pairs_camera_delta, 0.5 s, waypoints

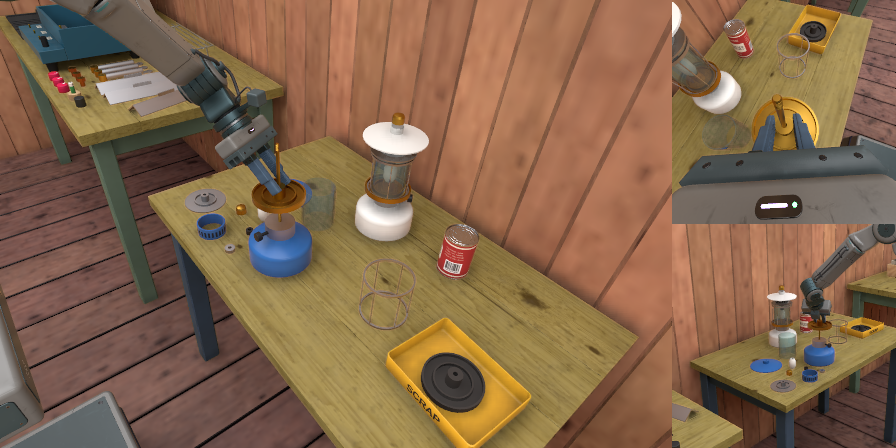R -108 -76 832, 56 78 27, -42 55 -72, 25. Base. Camera 661, 5 -77 -63

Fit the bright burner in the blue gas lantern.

position x=-4 y=+46 z=+37 rotation rx=+0.1 ry=+0.0 rz=+0.0 grip=-6
